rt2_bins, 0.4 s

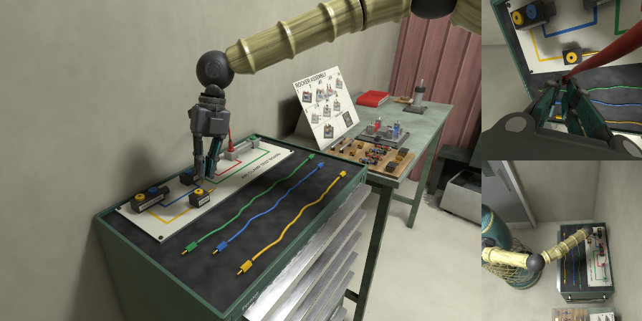R 885 -79 129, -2 30 -95, -52 -81 -25, 12. Base. Camera 427 380 486, 53 -71 -47, -81 -59 -3

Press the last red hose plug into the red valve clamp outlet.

0 161 67 137 58 61 189 255 128 128 128
